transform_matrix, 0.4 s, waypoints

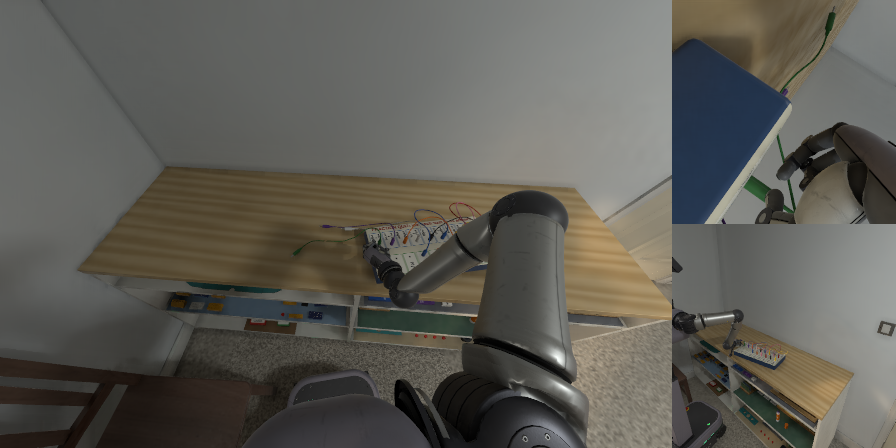R 488 -198 66, 81 -47 -36, 50 87 0, 5, tips 14 26 90, 15 49 92, 6 38 53, -8 36 47. Base. Head -8 52. Camera 125 -12 672, 61 -8 -79, -14 -99 0
matrix: -0.310 0.499 0.809 0.488 0.181 0.867 -0.465 -0.198 -0.934 0.002 -0.359 0.066; gripper: 0.005; thumb: 0.014 0.026 0.090; index: 0.015 0.049 0.092; middle: 0.006 0.038 0.053; ring: -0.008 0.036 0.047
base: 0.000 0.000 0.000
head: -0.140 0.909

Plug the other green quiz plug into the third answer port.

matrix: -0.493 0.500 0.712 0.479 0.176 0.859 -0.481 -0.150 -0.852 -0.112 -0.511 0.171; gripper: 0.014; thumb: 0.014 0.021 0.090; index: 0.015 0.058 0.092; middle: 0.006 0.037 0.061; ring: -0.008 0.034 0.055
